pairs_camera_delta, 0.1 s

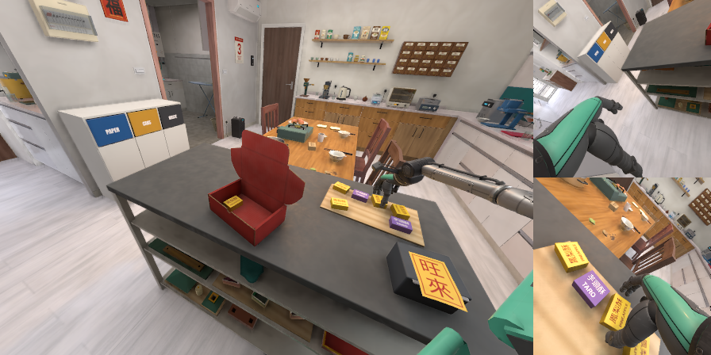R 461 82 724, -5 85 52, 28 -49 83, 75, tips 15 2 124, 23 92 125, 6 91 125, -10 40 66, -22 39 60. L -480 131 223, -5 85 53, 42 50 -76, 96, tips 15 12 123, 23 -106 124, 6 -106 125, -10 -40 66, -22 -39 60. Base. Head -25 25. Camera 462, 6 -85 -53

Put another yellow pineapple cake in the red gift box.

R: position x=+0 y=+8 z=+5 rotation rx=+0.1 ry=+0.0 rz=+0.0 grip=+1 thumb thumb_x=+0 thumb_y=+0 thumb_z=+0 index index_x=+0 index_y=+0 index_z=+0 middle middle_x=+0 middle_y=+0 middle_z=+0 ring ring_x=+0 ring_y=+0 ring_z=-1 little little_x=+0 little_y=+0 little_z=+0 | L: position x=+0 y=+0 z=+0 thumb thumb_x=+0 thumb_y=+0 thumb_z=+0 index index_x=-1 index_y=+0 index_z=+0 middle middle_x=+0 middle_y=+0 middle_z=+0 ring ring_x=+0 ring_y=+0 ring_z=+0 little little_x=+0 little_y=+1 little_z=+0 | base forward=+0 left=+0 turn_left=+0.0
